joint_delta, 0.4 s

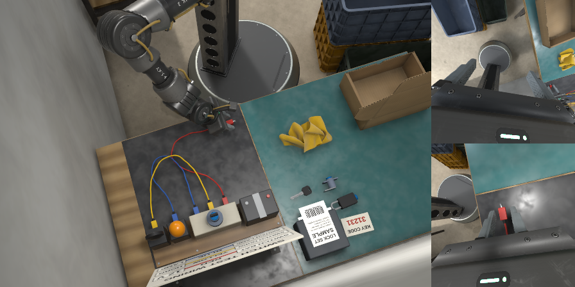R joints 67 124 -125 119 -18 11 -144, 119 -547 17, 37 29 -88, 62 -78 0, 32. L joints 151 -7 -118 104 -35 50 -149, 384 -44 371, 0 0 -100, 0 -100 0, 110. Torso joints 725. Base. Camera 310 -1034 1301, -15 30 -94, 94 34 -4

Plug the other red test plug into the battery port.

R500499499501500499501468 B500500500
